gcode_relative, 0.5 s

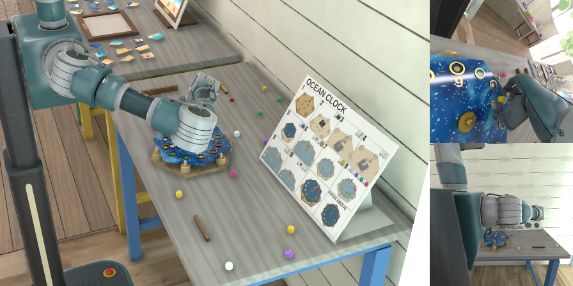R 408 -6 43, 21 15 -97, -63 77 -2, 6, tips 18 32 107, 19 60 108, 7 45 63, -10 43 56, -22 42 51. Base. Camera -107 -1538 1049, 32 77 -55, 93 -38 0

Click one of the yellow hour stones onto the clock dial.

G91 G1 X4.0 Y4.7 Z1.2 A0.0 B0.0 C0.0 S0.0
